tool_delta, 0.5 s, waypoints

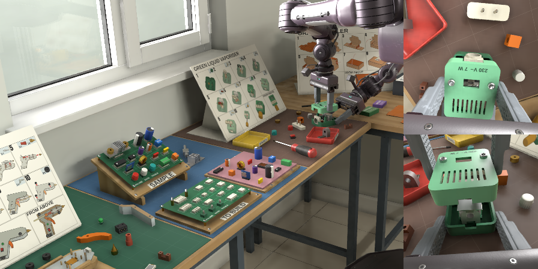R 456 720 1989, -81 44 -38, -42 1 91, 65. L 419 660 1970, 0 100 0, -42 0 91, 65. Base. Camera 1478, -2 36 93, 100 6 0

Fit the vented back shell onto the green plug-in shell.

R499500500500499500490 L500498516489500500490 B500500500
